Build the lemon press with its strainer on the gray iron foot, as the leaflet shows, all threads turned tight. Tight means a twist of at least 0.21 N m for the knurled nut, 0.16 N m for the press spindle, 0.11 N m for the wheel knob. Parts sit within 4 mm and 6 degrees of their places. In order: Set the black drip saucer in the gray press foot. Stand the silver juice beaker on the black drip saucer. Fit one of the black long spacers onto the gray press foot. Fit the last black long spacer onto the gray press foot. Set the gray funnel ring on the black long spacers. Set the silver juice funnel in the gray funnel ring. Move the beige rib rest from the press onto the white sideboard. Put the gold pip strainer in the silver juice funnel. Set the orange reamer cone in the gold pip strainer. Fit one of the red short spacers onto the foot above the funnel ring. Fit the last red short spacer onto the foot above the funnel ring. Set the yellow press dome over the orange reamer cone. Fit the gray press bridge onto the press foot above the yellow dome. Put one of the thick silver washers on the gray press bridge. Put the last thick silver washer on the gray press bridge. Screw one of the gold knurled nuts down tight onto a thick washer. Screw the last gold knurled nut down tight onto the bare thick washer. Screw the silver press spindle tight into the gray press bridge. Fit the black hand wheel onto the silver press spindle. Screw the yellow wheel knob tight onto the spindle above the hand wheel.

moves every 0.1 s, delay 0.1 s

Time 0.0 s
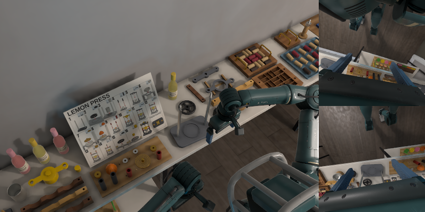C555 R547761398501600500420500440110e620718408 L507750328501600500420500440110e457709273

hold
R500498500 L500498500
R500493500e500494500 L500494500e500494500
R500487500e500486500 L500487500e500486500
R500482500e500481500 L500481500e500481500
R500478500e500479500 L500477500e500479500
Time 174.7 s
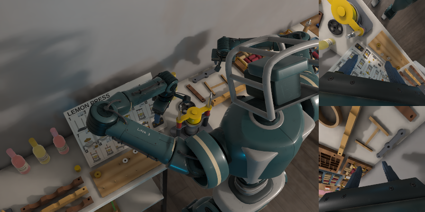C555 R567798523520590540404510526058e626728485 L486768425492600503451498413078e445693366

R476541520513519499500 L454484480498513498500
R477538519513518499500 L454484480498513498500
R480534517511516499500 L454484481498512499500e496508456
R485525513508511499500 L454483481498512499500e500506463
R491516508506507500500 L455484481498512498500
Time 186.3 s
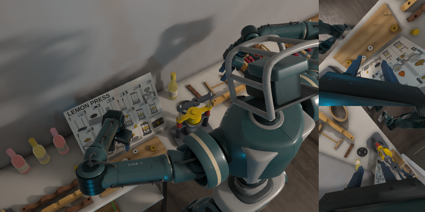C555 R560757471465593488488482402050e654702474 L447802403500600499412500548056e440714336

R532496527498524489500 L503538499500525500500
R532497526498524489500 L504536499500523500500e500518508
R532496527499523489500 L503528499501519500500
R533496526499523489500 L502519499501513500500
R533496526498524490500e508498494 L501508500500506500500
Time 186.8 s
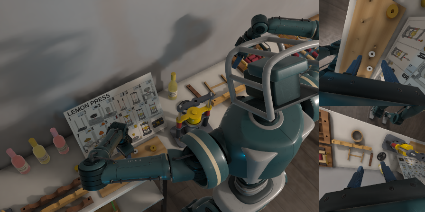C555 R577754486481598497443487419050e661704470 L449819402500600500437500578056e440721341

R533496526498524490500 L500503500
R532495526499523489500 L500500500500500500500
R531496523499522490500 L500500500
R524497518499517492500
R516498512499512495500
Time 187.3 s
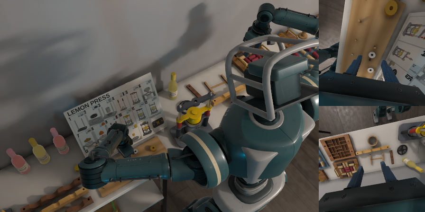C555 R594752499498600499414498449050e663703468 L449820402500600499439501579056e440721342

R507499506500506497500
R502500502
hold
hold
hold
L500507499500500500484
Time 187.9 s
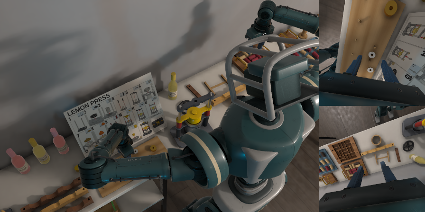C555 R595752501501600499411501454050e662703468 L449820402500600499439501579056e440721342

L499514499
L499518499
L499518499
L500517500
L500513500
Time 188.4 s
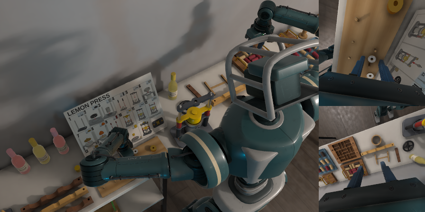C555 R595752500501600499411501454050e662703468 L449827402500600499439501579040e440724344

L500507500
L500502500
hold
L500500500500500500472
hold
hold
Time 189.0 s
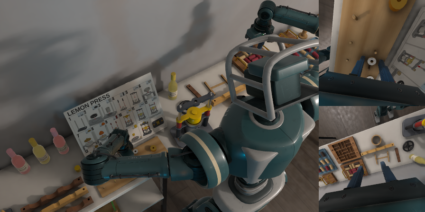C555 R595752500501600499411501454050e662703468 L449830402500600499439501579032e440725346

hold
hold
hold
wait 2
L500491500
L501482500
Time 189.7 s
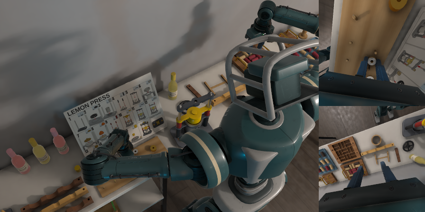C555 R595752501501600499411501454050e662703468 L449829402500600499439501579023e440725345

L507472503
L515466507
L522461511
L528459513e499486506
L530458515500500500500e498486510
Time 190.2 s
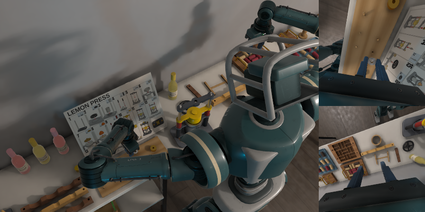C555 R595752500501600499411501454050e662703468 L458810407500600500438500579023e440719343

L530459515e500485513
L530460514
L530459514
L530460515
L530460515
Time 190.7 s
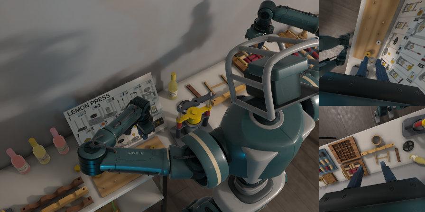C555 R595752500501600499411501454050e662703468 L474787415500600500438500579023e440711352

L530460515
L531460515e506478525
L534461516e509476529
L536464517e513477533
L538470518e516479536
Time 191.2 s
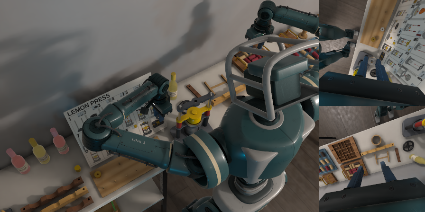C555 R595752500501600499411501454050e662703468 L492766424500600500438500579023e444699367

L541475520
L544482522
L545487522
L547492523e531489542
L548496523e534491540
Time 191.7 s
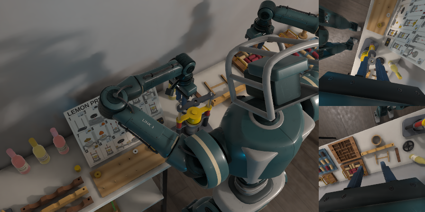C555 R595752501501600499411501454050e662703468 L513756435500600499438500578023e454692386

L548498523e536495538
L547499523e537498535
L545499522e538499531
L540500519e535501525
L527506513e524504517
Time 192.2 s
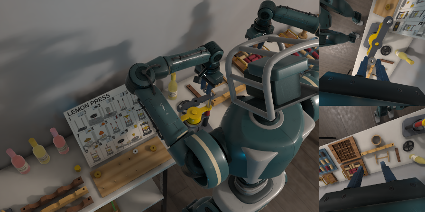C555 R595752501501600499411501454050e662703468 L541756449500600499438500578023e478690409

L513511506
L503508502
hold
hold
L500500500
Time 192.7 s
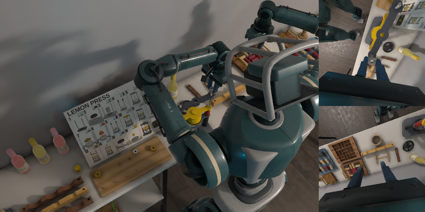C555 R595752500501600499411501454050e662703468 L544759451500600500438500578023e480691412

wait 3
L500504500
L500509500
L500511500
L500510500
L500508500
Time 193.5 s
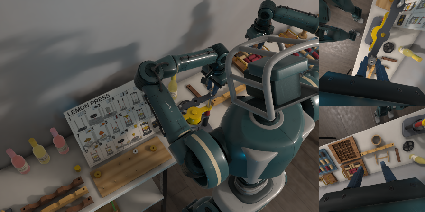C555 R595752501501600499411501454050e662703468 L544762451500600500438500579023e480693413

L500507500
L500504500
hold
hold
L500503500
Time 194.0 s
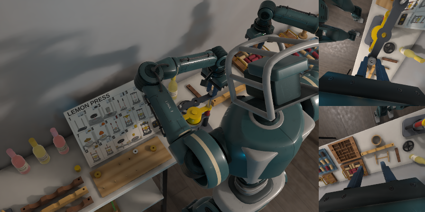C555 R595752500501600499411501454050e662703468 L544765451500600500438500579023e480694413

L500506500
L500507500
L500506500
L500504500
hold
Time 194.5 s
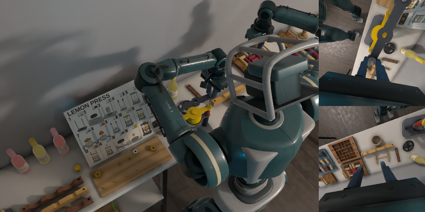C555 R595752500501600499411501454050e662703468 L544767451500600500438500579023e480696413

hold
L500501500500500500513
hold
hold
hold
hold
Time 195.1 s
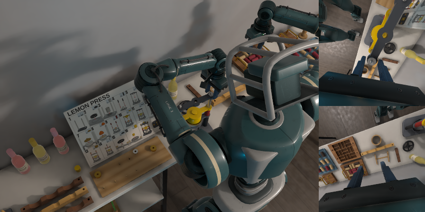C555 R595752500501600499411501454050e662703468 L544768451500600500438500579036e480696413

hold
L500490500
L498482498500499500520
L486482488500496500500e485486486
L473486476500492500500e472486477
L464491468500489500500e464490470
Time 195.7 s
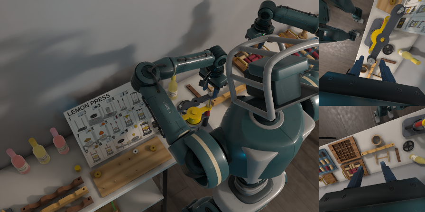C555 R596752501501600499411500454050e662703468 L538761445500600500433500574055e474691408

L460494465499487500500e461492464
L457498464499486500500e461495459
L457501466500486500500e463499456
L456508469500485500500e466505455
L455515473499485500500e469510455
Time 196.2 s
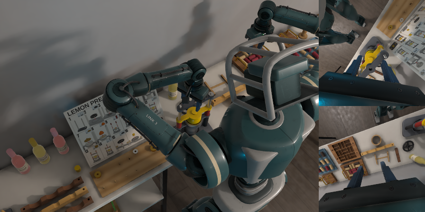C555 R595752500501600499411500454050e662703468 L515760426501600501416500555056e454690385

L456524478499485500500e475516460
L458531484499485501500
L461537490499486501500
L464540494500487500500
L465542496500486500500
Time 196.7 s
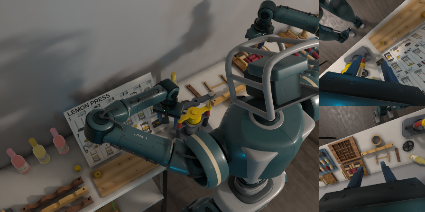C555 R595752500501600499411500454050e662703468 L495776418501600499405501532056e444698369

L466543496500486501500e493520484
L465543497500487501500e495519486
L466542498500487500500e495518486
L465543497500487500500
L466542497501487500500
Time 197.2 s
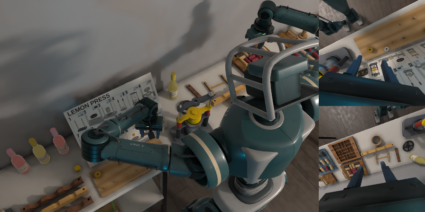C555 R595752501501600499411500454050e662703468 L474802415501600499400501505056e440712358

L467540497501487500500
Re500499500 L470537497500489501500e499522493
L477528498500492501500
L486518499500494500500
L493508500
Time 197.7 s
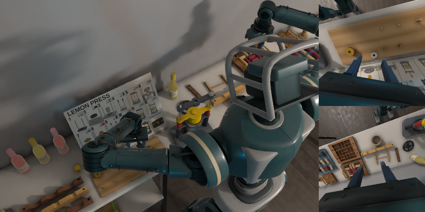C555 R595752500501600499411501454050e662703468 L460819414500600499401500487056e440722355

L498502500
hold
hold
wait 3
L500506501500500500484
L500513501
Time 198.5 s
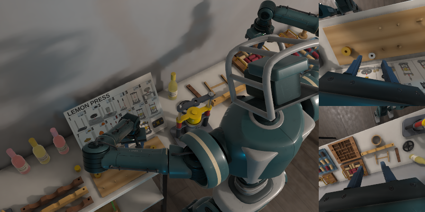C555 R595752500501600499411501454050e662703468 L460821414500600499401500486053e440723355

L500518500
L500519500
L500516500
L500512500
L500507500
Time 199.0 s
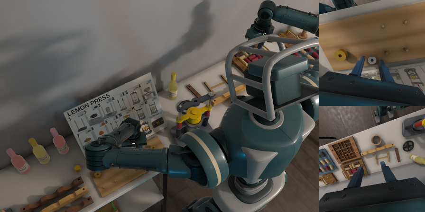C555 R595752500501600499411501454050e662703468 L460829414500600499401500486040e441726358

hold
hold
L500500500500500500472
hold
hold
hold
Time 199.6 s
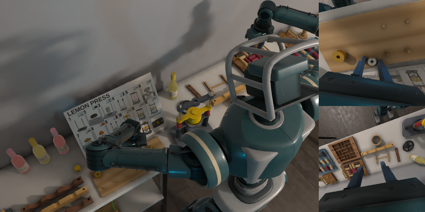C555 R595752500501600499411501454050e662703468 L460830414500600499401500486030e441727359

hold
hold
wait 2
L500491500
L501481501
L505471502
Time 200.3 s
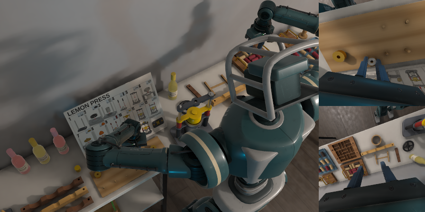C555 R595752501501600499411501454050e662703468 L460829414500600499401500486023e441727358

L510464503e498483495
L516457506e498481496
L520454507500500500500e499481500
L521452508e501481503
L522452509e501481505
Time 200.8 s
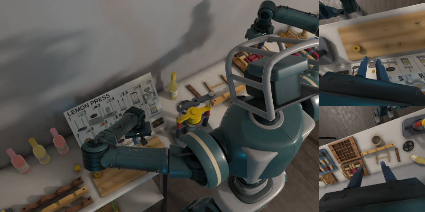C555 R595752500501600499411501454050e662703468 L468806417500600500401500486023e440716356

L523455508e502482508
L525455509e503480512
L528457510
L531459512
L533462512
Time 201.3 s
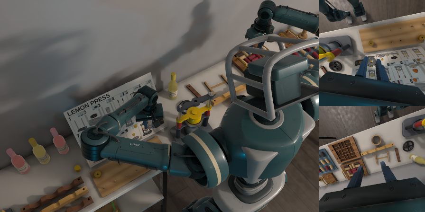C555 R595752500501600499411501454050e662703468 L481781422500600500401500486023e442705363

L535464513
L538467514e515478531
L539469515
L538471514
L534475512
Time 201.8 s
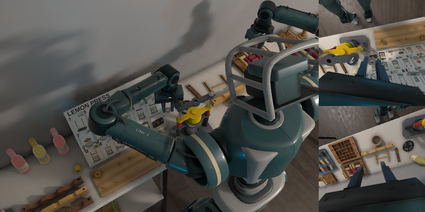C555 R595752500501600499411501454050e662703468 L499764430500600500401500486023e448696376

L523489508
L512502505
L505505502
hold
hold
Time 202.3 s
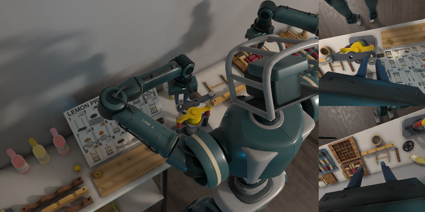C555 R595752501501600499411501454050e662703468 L510758434500600500401500486023e453693386

hold
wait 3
L500505500
L500509500
L499511500
L499510500
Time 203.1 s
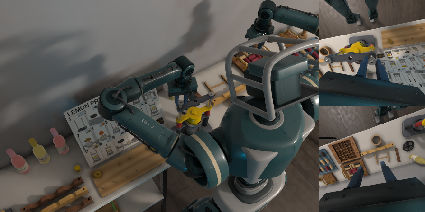C555 R595752500501600499411501454050e662703468 L510761434500600500401500486023e453695386

L500508500
L500507500
hold
hold
hold
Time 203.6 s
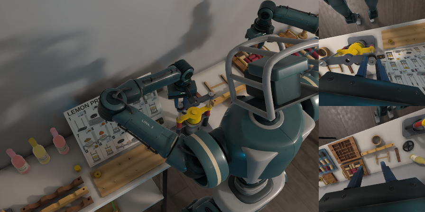C555 R595752501501600499411501454050e662703468 L510765434500600500401500486023e453696387

L500503500
L500506500
L500508500e501499501
L500506500e501499501
L501503500
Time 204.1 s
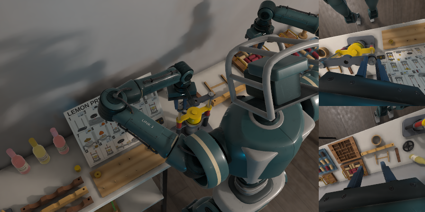C555 R595752500501600499411501454050e662703468 L510767434500600500401500486023e453696387

hold
L500501500
hold
L500501500500500500513
hold
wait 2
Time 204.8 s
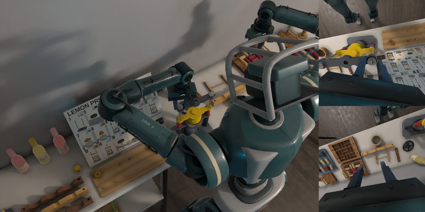C555 R595752500501600499411501454050e662703468 L510768434500600500401500486036e453697387

hold
hold
L500492500
L498484499500500500520
L487480494500499500500
L474481487500498500500
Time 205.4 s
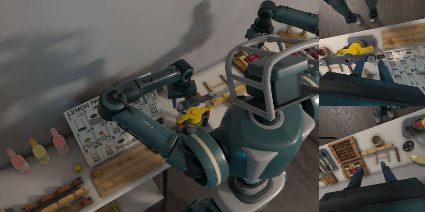C555 R596752501501600499411500454050e662703468 L508762433500600500401500485047e452695384

L463484481500498500500
L457488478500498500500
L456489477500498500500e484503451
L455490476499498501500e488503451
L455492476499498501500
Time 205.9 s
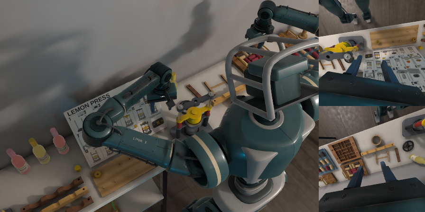C555 R595752501501600499411500454050e662703468 L488755422501600500402501482056e444695364

L455496477500497500500
L455503477500497500500
L456511477499497501500
L459520479499497501500
L462528481
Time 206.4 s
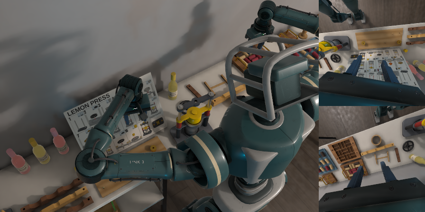C555 R595752500501600499411500454050e662703468 L464757409500600499403500477056e441703339

L466535482500498500500
L470538484500497501500
L472541485500497501500
L473541486500498500500
L473541486500498500500
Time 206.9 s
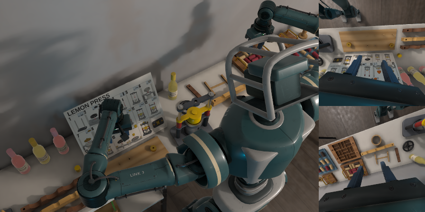C555 R595752501501600499411500454050e662703468 L445780398500600499404500472056e443714324

L473540486500498501500e503505493
L473540486500498501500e502504496
L473541486500497500500e500505498
L474541487e499505502
L474541487501498500500
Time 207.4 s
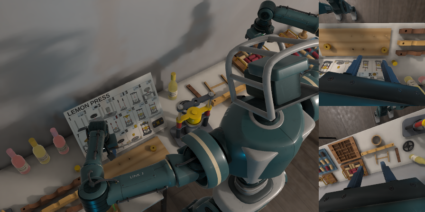C555 R595752500501600499411501454050e662703468 L430802390500600499405500468056e444717323

L475538488501498500500
L477535488500498500500
L483526491500498501500
L490517494
L495507498
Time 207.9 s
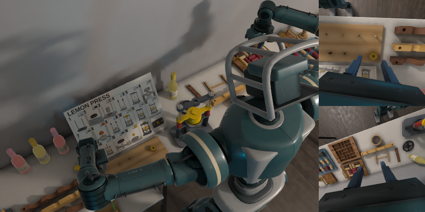C555 R595752501501600499411501454050e662703468 L420818384500600499406500465056e443720326

hold
L500500500
hold
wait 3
L499506500500500500490
L499513501
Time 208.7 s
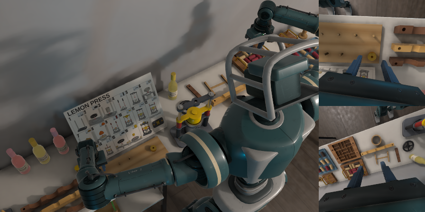C555 R595752500501600499411501454050e662703468 L420819384499600499406499465056e442721327

L500517501
L500518501
L500516500
L500513500
L500507500
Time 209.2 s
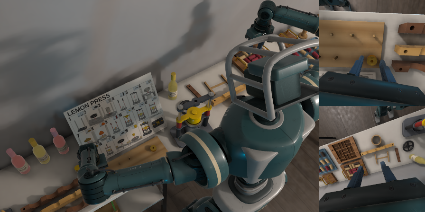C555 R595752500501600499411501454050e662703468 L420828384500600499406499466046e441723332

hold
L500500500
L500500500500500500472
hold
hold
hold
